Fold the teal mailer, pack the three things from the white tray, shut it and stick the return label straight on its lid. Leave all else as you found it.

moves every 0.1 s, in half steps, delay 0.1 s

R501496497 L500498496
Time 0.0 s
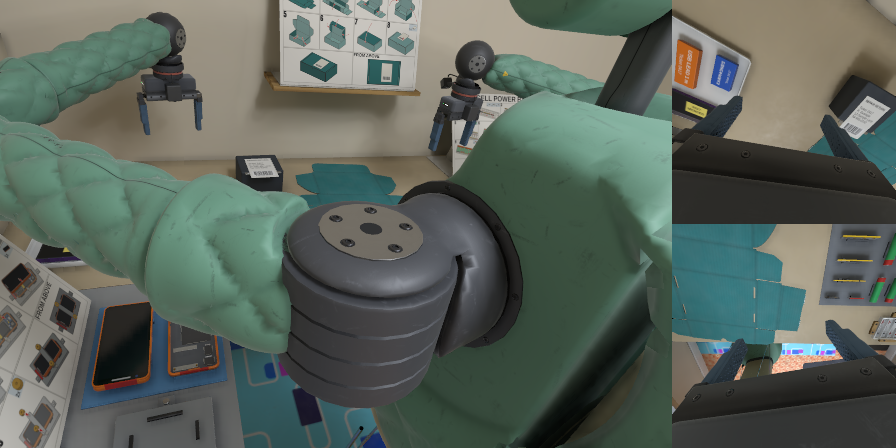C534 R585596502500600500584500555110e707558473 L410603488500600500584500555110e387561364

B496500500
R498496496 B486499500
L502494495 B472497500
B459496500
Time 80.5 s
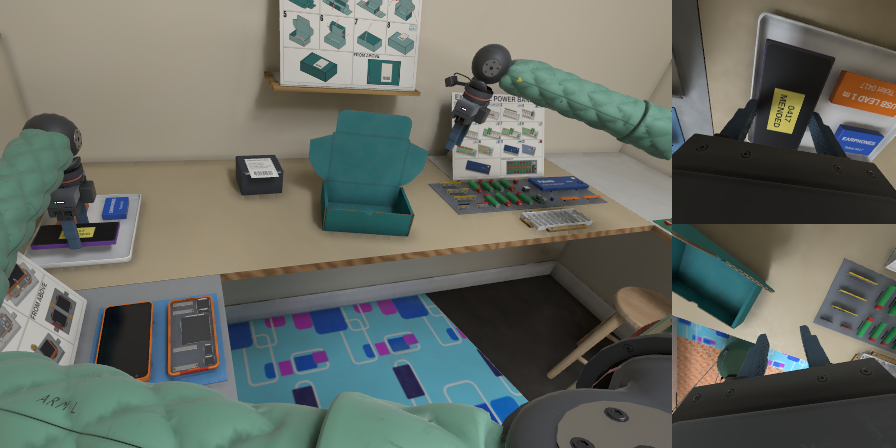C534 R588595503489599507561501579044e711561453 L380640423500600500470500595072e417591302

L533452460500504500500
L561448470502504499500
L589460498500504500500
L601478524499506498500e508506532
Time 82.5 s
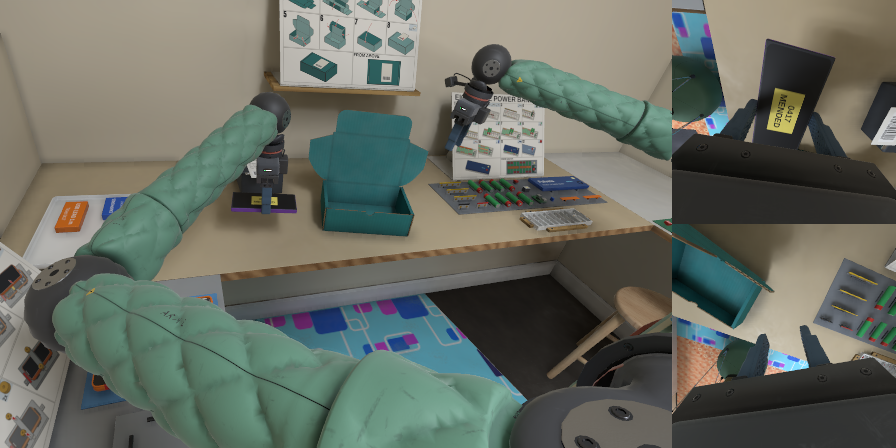C534 R589595503489599507561501579044e711561453 L475627458500600500484500599072e436596339

L603492546501504502500
L600492545503504501500
L603492546502504499500e567494576
L600490545500504500500
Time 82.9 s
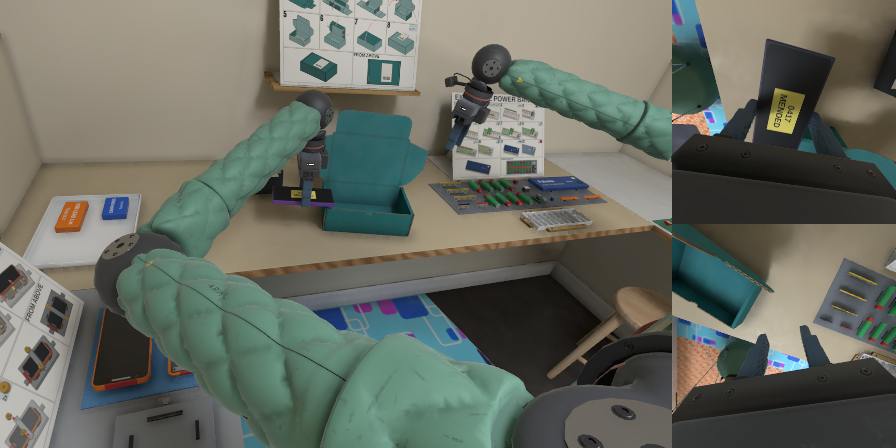C534 R589595503489599507561502579044e711561453 L497626468500600500487500599072e448597354

L600490545500504500500
L600492545502504499500
L600492545502504499500
L594502541500504500500e580492562
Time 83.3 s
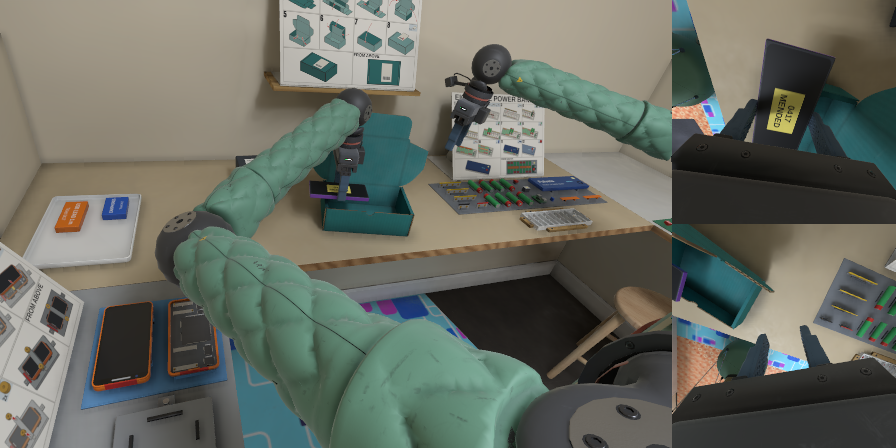C534 R589595503489599507561502579044e711561453 L516625478500600500490500599072e462595368

L586520539500504500500e578498554
L552552522e556520529
L519580506e532538506
L499584498502500499500
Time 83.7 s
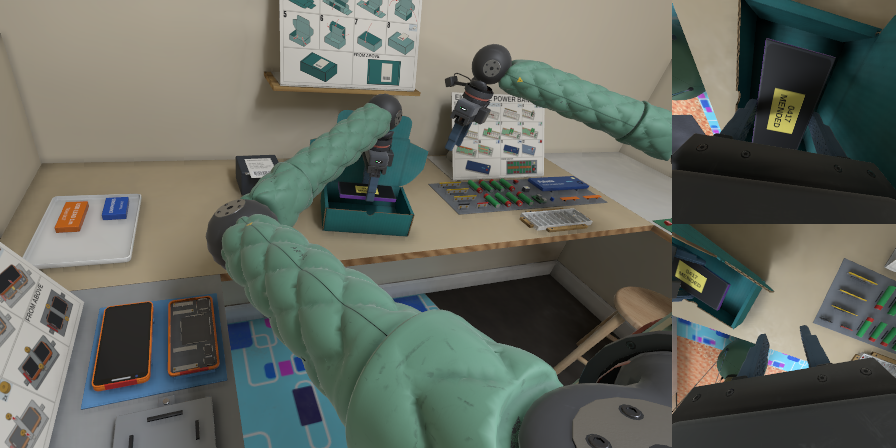C534 R589595503489599507561502579044e710561453 L536631487500600499493501600072e475596377

L498570496
L500542496
L500522496
L499510498
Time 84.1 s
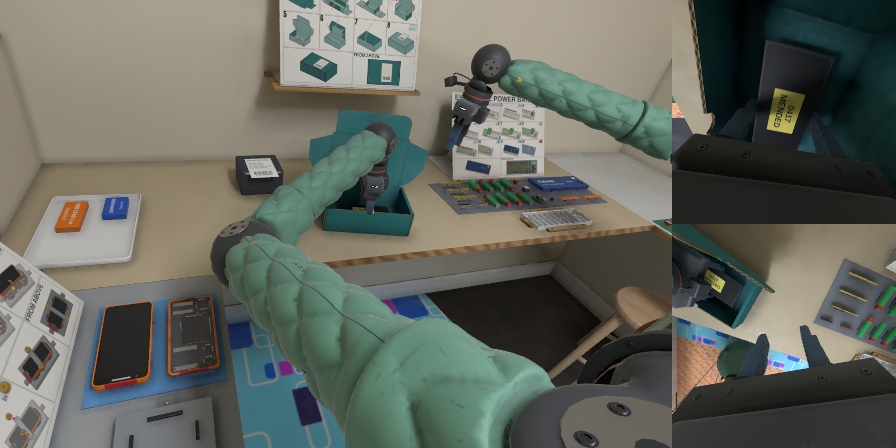C534 R588595503489599507561501579044e710561453 L536647487500600500493500600072e477603375

L499508498
L499504498
L499500498500500500510
L499498498500500500508
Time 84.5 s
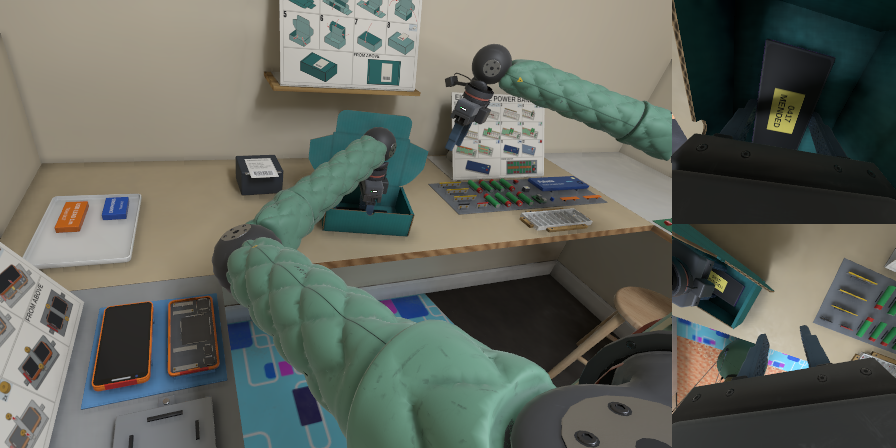C534 R589595503489599507561501579044e710561453 L537649487500600500493500600072e477605375

hold
hold
L500496496
hold
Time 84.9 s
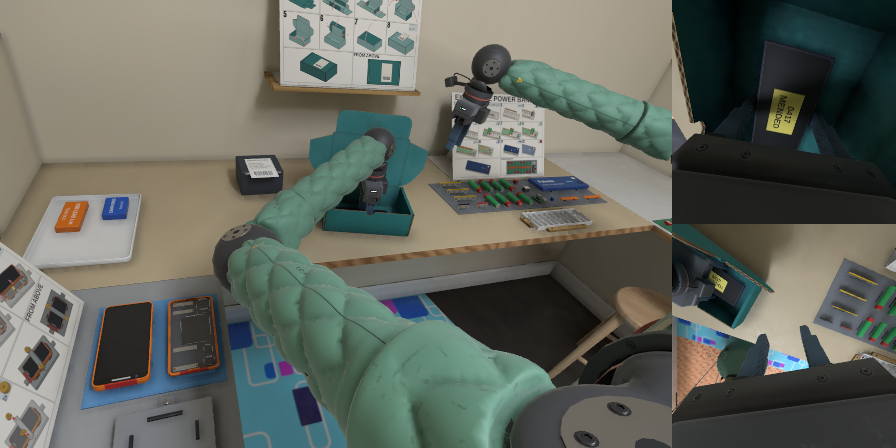C534 R589595503489599507561502579044e710561453 L536649487500600500493500600080e477605375

hold
hold
L499464498
L499428498e504466516
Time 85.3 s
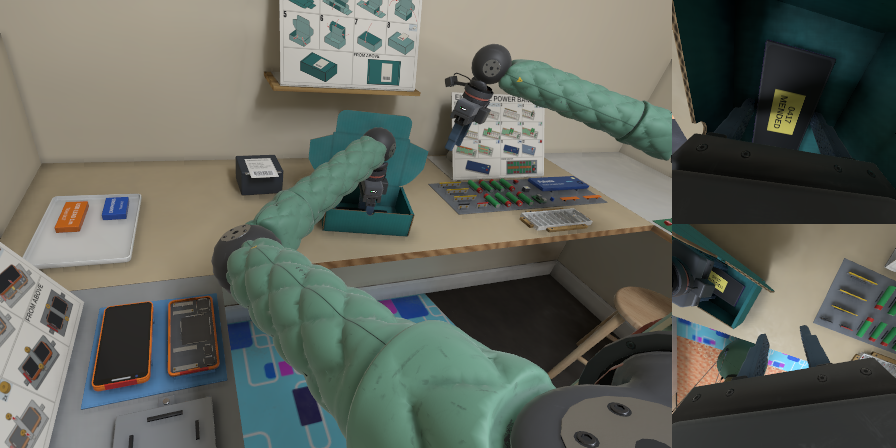C534 R589595503489599507561501579044e710561453 L536649487500600500493500600080e477605375

L498400496e499450519
L489400492500502500500
L454422486501510502500
L416454478502516504477
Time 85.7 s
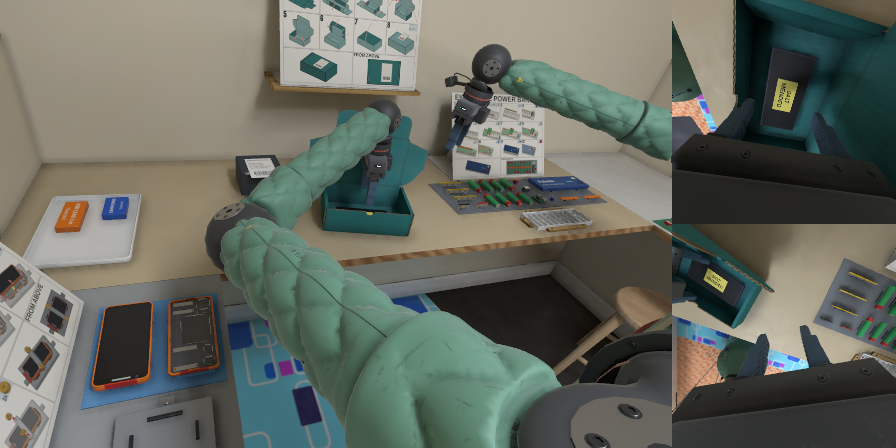C534 R589595503489599507561502579044e710561453 L534629487500600500494500600080e474596377

L396480473503520505500
L391492473505522504500e441486461
L392496471505522504500
L392494471504522507500
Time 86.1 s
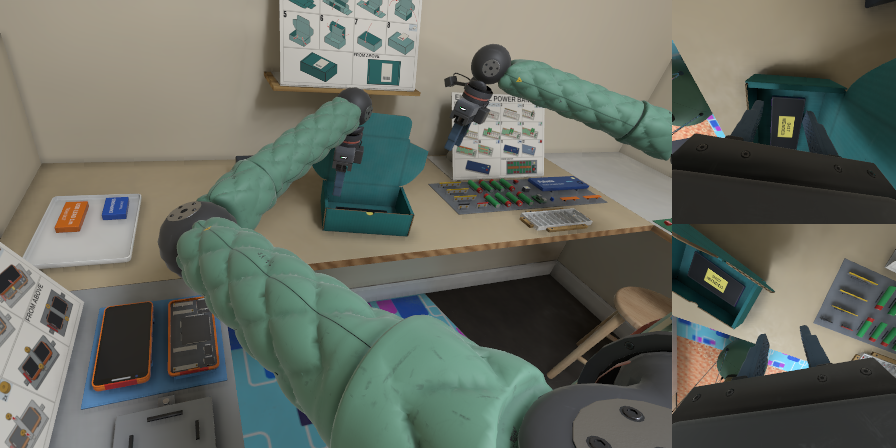C534 R588595503489599507561501579044e710561453 L512626481497600503510497599057e461592368

L389494470504522507500
L392494471503522505500e452488455
L388494471503522505500e453486453
L389494472505522504500e455486453
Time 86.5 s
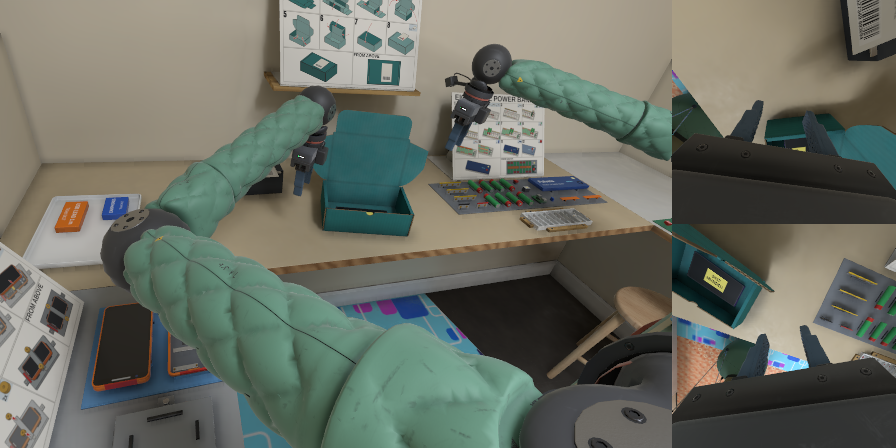C534 R589595503489599507561501579044e711561453 L492625476493600506524496597057e447590357

L390496471505522504500
L390496471503522505500
L388494471504522507500
L392494471505522506500e468492456
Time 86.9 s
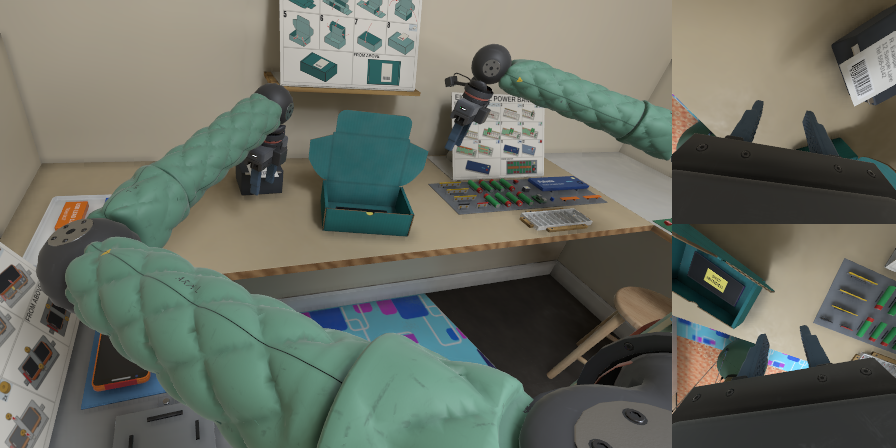C534 R589595503489599507561501579044e711561453 L465625470491599511542494590057e436587344

L392496471505522504500e471488461
L389496472503522505500e474490459
L393494472503520505500e478492462
L388494471504522507500e479492464
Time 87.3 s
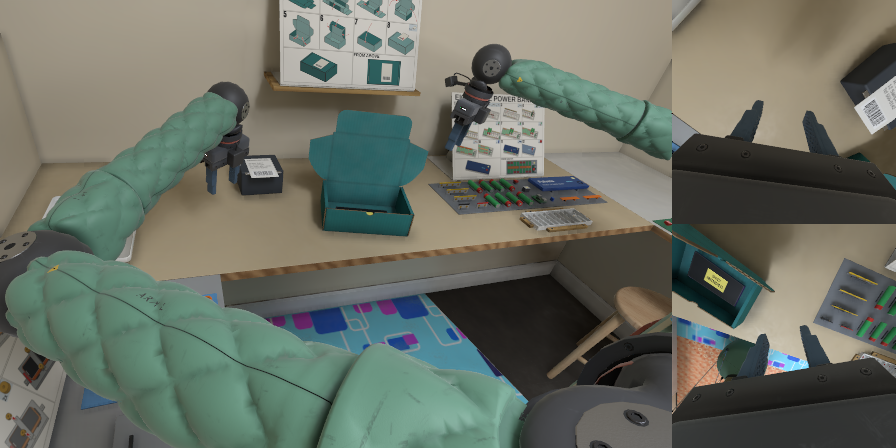C534 R589595503489599507561501579044e711561453 L441625464489598515557494582057e428584332

L393494472505522506500e481494465
L393494472505520504500
L388494471505522504500
L389496470504522507500
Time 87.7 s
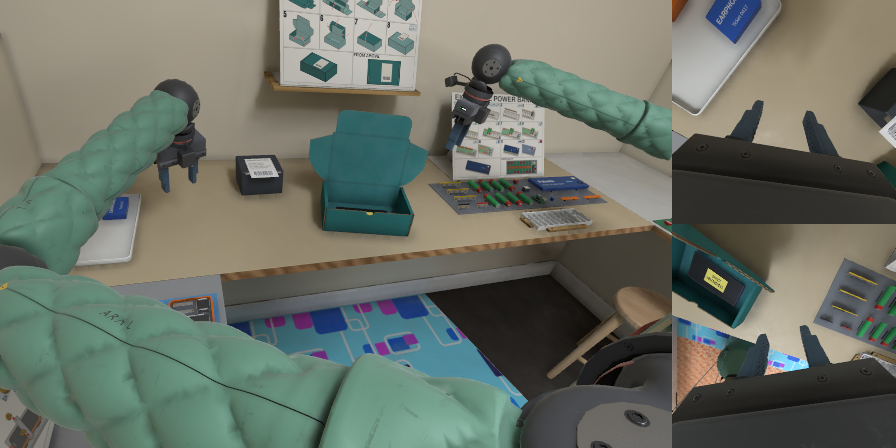C534 R589595503489599507561501579044e711561453 L417624459488597520570494572057e423582322

L395496471504522507500e491492482
L390494471505522506500
L390494471505522506500
L392496471503520505500
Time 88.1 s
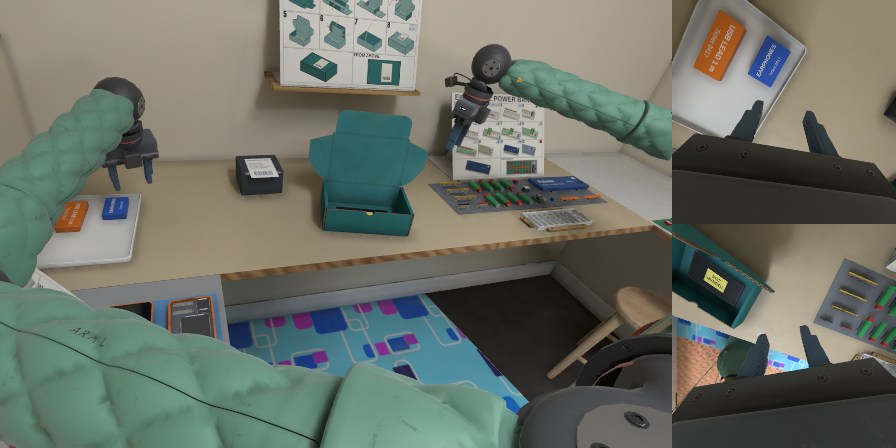C534 R589595503489599507561501579044e711561453 L394623453488596525581495559057e419580314

L395498471503520505500
L393500472505522506500e502498508
L403524474506526508500e504506512
L421548478506526508500e507516514
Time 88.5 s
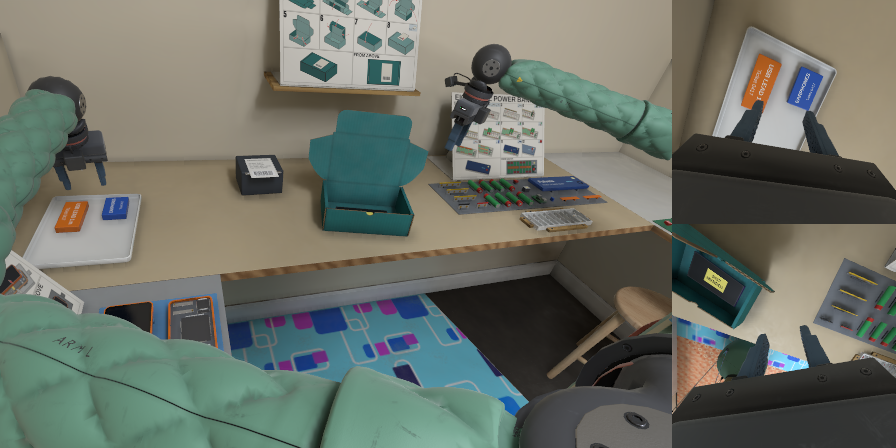C534 R589595503489599507561501579044e711561453 L371624448489595530590497544057e418579311

L450564486504522507500e513530520
L481558494503516505500e514532522
L497538499502510504500
L501514497
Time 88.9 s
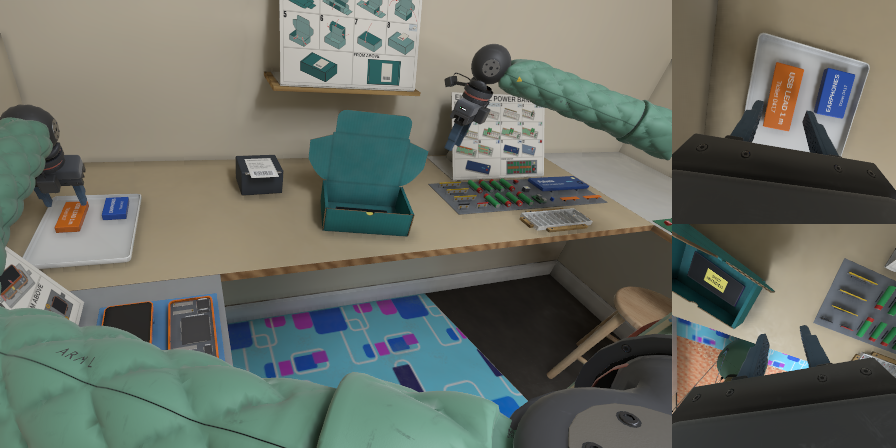C534 R588595503489599507561501579044e711561453 L362637446490594534595500530057e418583310

hold
hold
hold
hold
L497518506
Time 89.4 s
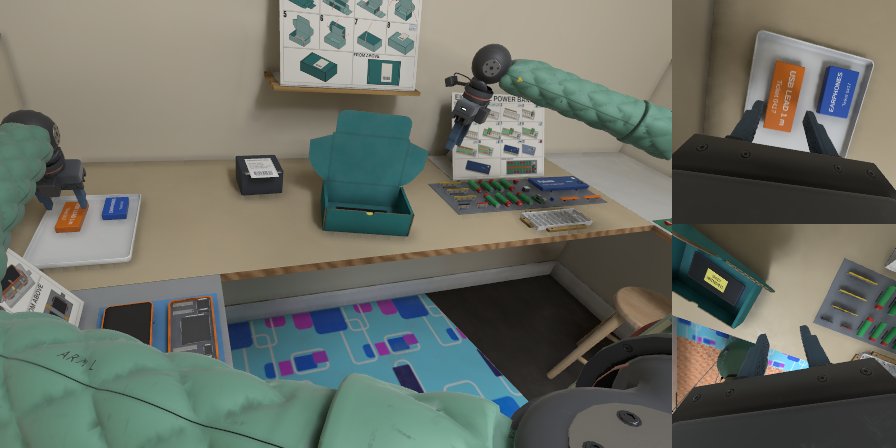C534 R588595503489599507561501579044e711561453 L362638445489593534596500529057e418584309

L493536513502498499500
L496540513
L497530511
L499520507
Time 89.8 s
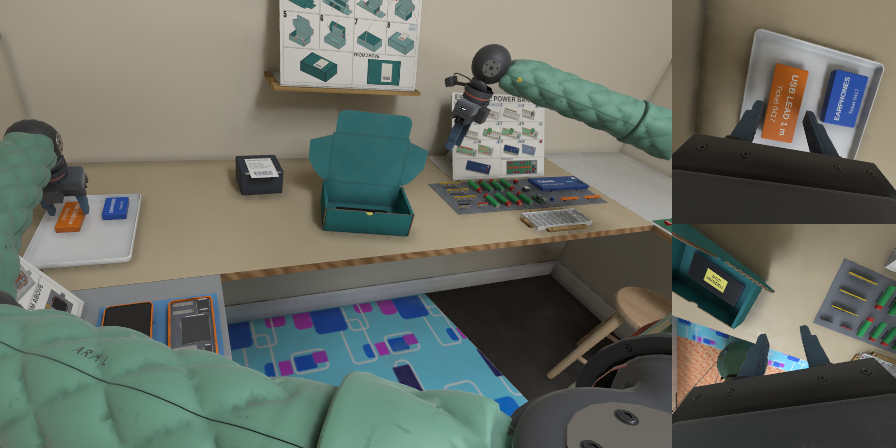C534 R588595503489599507561501579044e711561453 L361644448490593534595499530057e420587313

L498512501
hold
hold
L501496497500500500483
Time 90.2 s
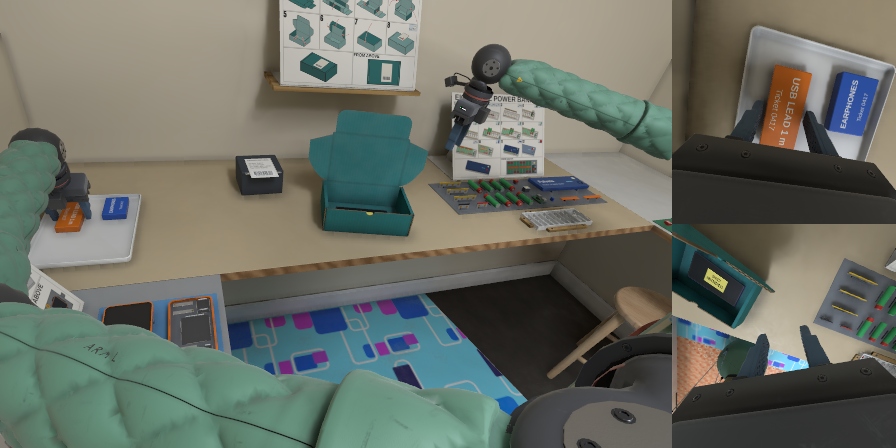C534 R588595503489599507561501579044e711561453 L360648449489593534595500530057e421588315

hold
hold
hold
L501496497
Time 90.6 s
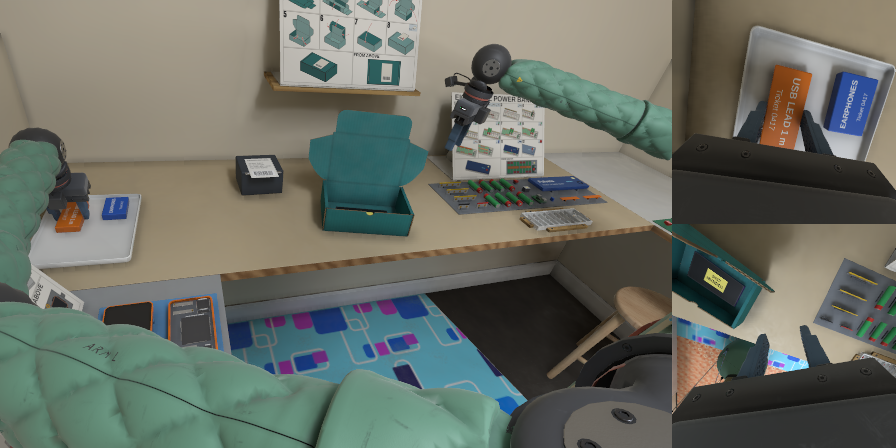C534 R589595503489599507561501579044e711561453 L360648449489593534595500530047e421588315

L502486495
L503474489
L505460484
L504454482
L502468487
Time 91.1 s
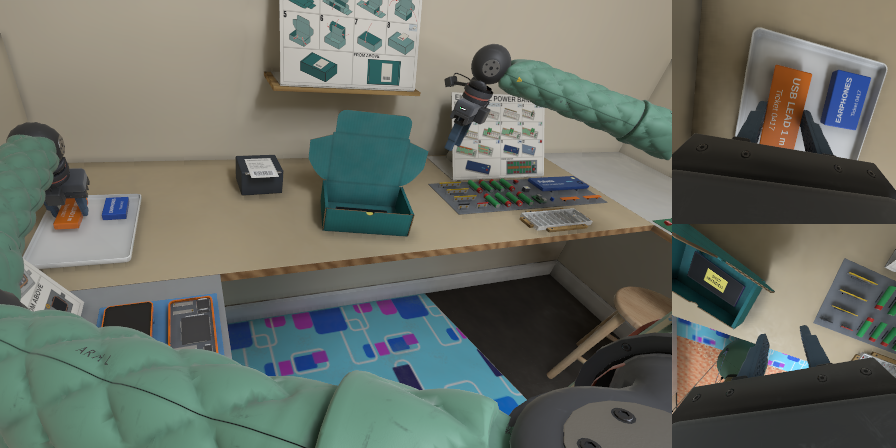C534 R588595503489599507561501579044e711561453 L361643448489593534595500530047e420587312

hold
L501498497
hold
L501490497
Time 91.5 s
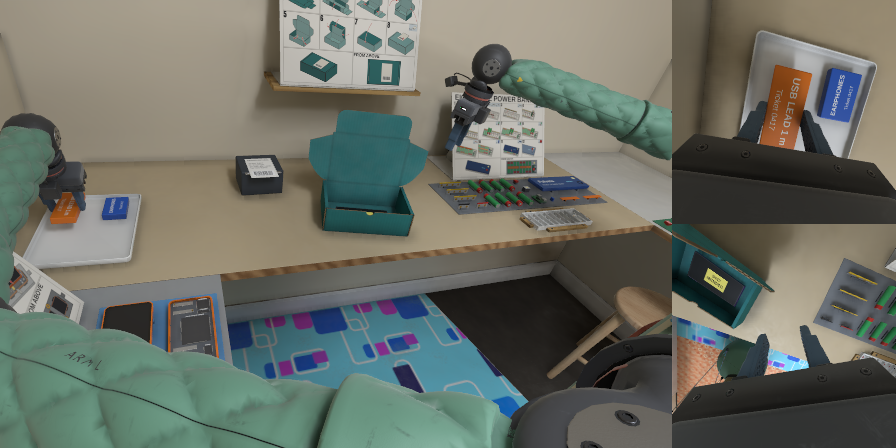C534 R589595503489599507561501579044e711561453 L361640446490593534595500530047e419586311

L505462497500502500500e504486521
L513434500e500472518
L540424508500504500500e501476515
L572438517500506500500e504488512
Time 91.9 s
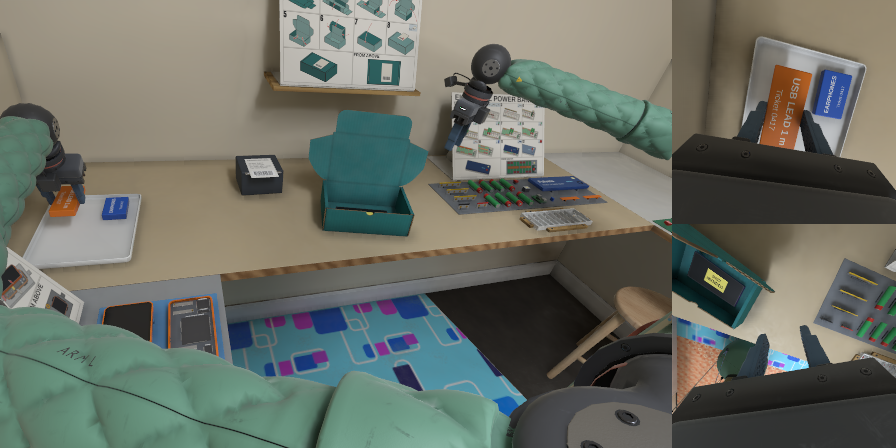C534 R588595503489599507561501579044e711561453 L362633447490593534596500529047e418582310

L596462524500506500500e506498515
L603484525500504500500e507506519
L609496527502504499500e509514522
L609496527501504497500e512514528
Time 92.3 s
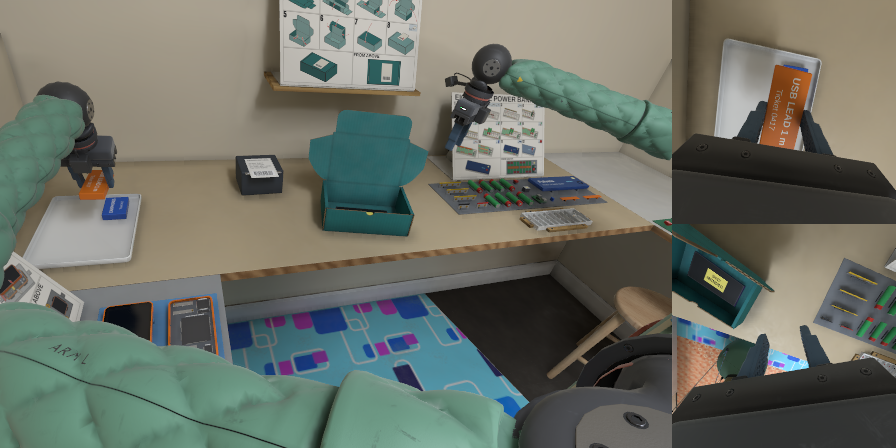C534 R589595503489599507561501579044e711561453 L381624451490593535597500526047e417580309

L610496526499504498500e514512536
L612496525500506500500e514512536
L608496525e516512539
L608496525500504500500e519512544
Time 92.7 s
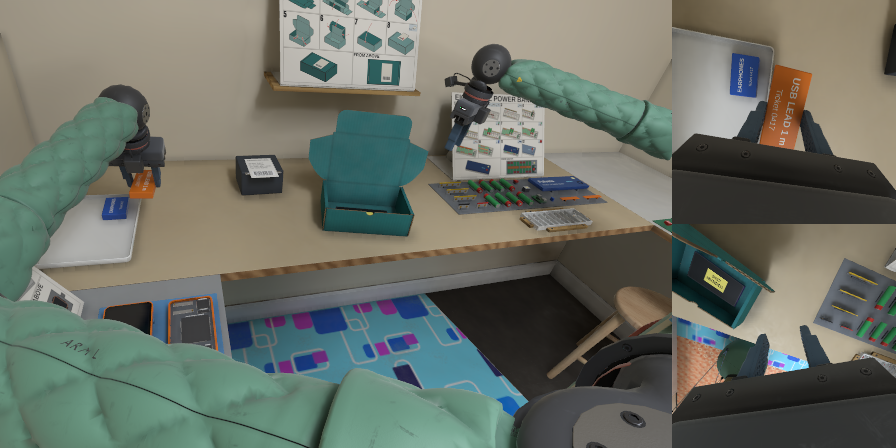C534 R589595503489599507561501579044e711561453 L405624458492593535597500523047e418582311

L608496525499504498500e520512543
L610498526501504497500e522514547
L608496525502504499500e523512549
L608496525500506500500e527512556
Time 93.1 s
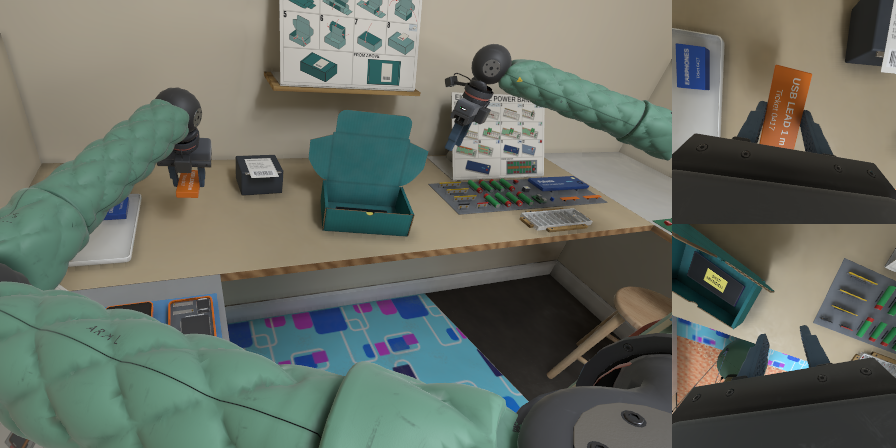C534 R589595503489599507561502579044e711561453 L428624464493593535598500520047e421583318

L608496525e530514557
L609496527500504500500e531510560
L610496526500504500500e534510561
L610496526500504500500e537510562
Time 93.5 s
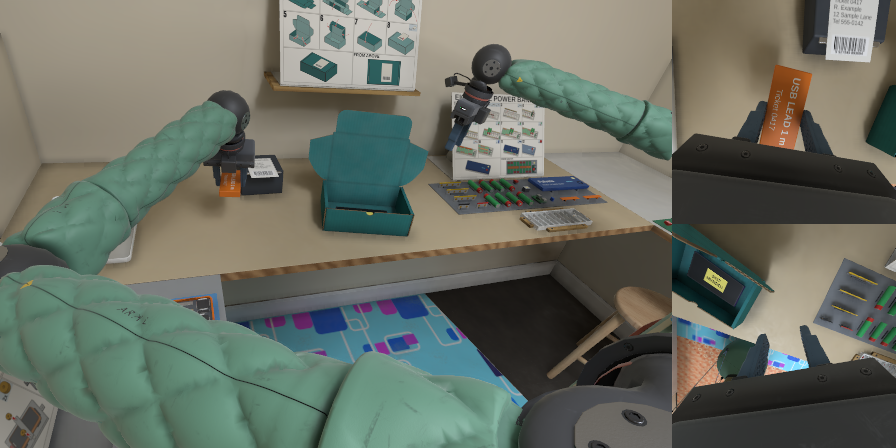C534 R589595503489599507561502579044e711561453 L449624469494593535598500518047e426585327

L608496525501504497500e539512561
L610494526501506497500e542512564
L606496526500506500500e545510565
L608496525e549508567
